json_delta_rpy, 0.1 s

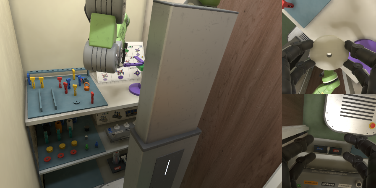R 215 -186 665, -21 0 -98, -17 99 3, 50, tips 18 -33 147, 18 33 147, -18 33 147, -18 -33 147. L 427 5 1071, -2 2 -100, 73 -68 -3, 48, tips 19 32 146, 18 -33 146, -18 -31 146, -18 33 146. Base. Camera -535 403 1469, 74 -46 -49, -46 -88 13

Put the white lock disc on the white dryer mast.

{"left": {"position": {"x": 2.0, "y": -25.0, "z": 10.9}, "rotation": {"roll": 0.3, "pitch": 0.0, "yaw": -7.5}, "grip": 0.26}}
